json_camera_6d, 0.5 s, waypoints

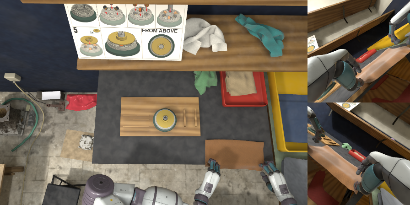R 558 345 1115, -7 -22 97, -13 -97 -22, 27, tips 21 35 153, 30 82 154, 6 82 154. L 294 329 1118, 22 -34 91, -30 87 39, 22, tips 21 -37 153, 30 -80 154, 6 -79 154. Base. Camera 1209, 0 -26 -97
{"right": {"position": [0.558, 0.345, 1.115], "rotation": [-0.989, 0.140, -0.043, -0.127, -0.966, -0.224], "gripper": 0.027, "thumb": [0.021, 0.035, 0.153], "index": [0.030, 0.082, 0.154], "middle": [0.006, 0.082, 0.154]}, "left": {"position": [0.294, 0.329, 1.118], "rotation": [0.930, 0.357, -0.087, -0.297, 0.870, 0.394], "gripper": 0.022, "thumb": [0.021, -0.037, 0.153], "index": [0.030, -0.080, 0.154], "middle": [0.006, -0.079, 0.154]}, "base": [0.000, 0.000, 0.000]}

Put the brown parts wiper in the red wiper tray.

{"right": {"position": [0.557, 0.342, 1.103], "rotation": [-0.989, 0.140, -0.044, -0.127, -0.966, -0.224], "gripper": 0.033, "thumb": [0.022, 0.031, 0.153], "index": [0.030, 0.084, 0.154], "middle": [0.006, 0.085, 0.154]}, "left": {"position": [0.293, 0.326, 1.106], "rotation": [0.915, 0.392, -0.101, -0.313, 0.843, 0.437], "gripper": 0.032, "thumb": [0.021, -0.032, 0.153], "index": [0.030, -0.085, 0.154], "middle": [0.006, -0.084, 0.154]}, "base": [0.000, 0.000, 0.000]}
